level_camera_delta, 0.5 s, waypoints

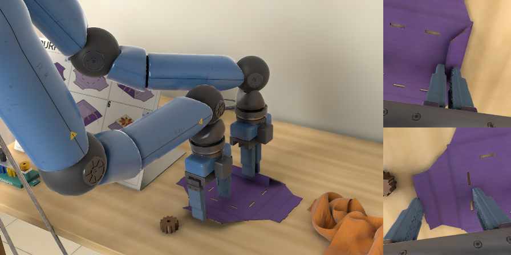R -6 683 953, 1 100 1, 61 -2 79, 77. L 84 683 1070, -3 100 -5, 61 5 79, 11. Base. Camera 710, -3 47 88, 100 7 0

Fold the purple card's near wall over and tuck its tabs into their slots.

R517500521502499499498 L497507498499500502497 B500500500
